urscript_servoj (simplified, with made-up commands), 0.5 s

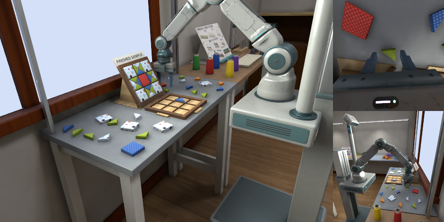R joints -1 42 6 92 -6 46 82, 616 52 882, 0 0 -100, -95 -31 0, 55. Torso joints 517. Base. Camera -170 1061 1300, 56 -72 -41, -80 -60 -4
servoj([-0.0160, 0.7376, 0.1093, 1.6118, -0.1013, 0.7999, 1.4270])
rq_move(128)
set_torso([0.517])
set_base([0.000, 0.000, 0.0000])

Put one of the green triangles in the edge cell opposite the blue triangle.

servoj([-0.0198, 0.7748, 0.1045, 1.6150, -0.1052, 0.7597, 1.4215])
set_base([0.000, 0.000, -0.0001])
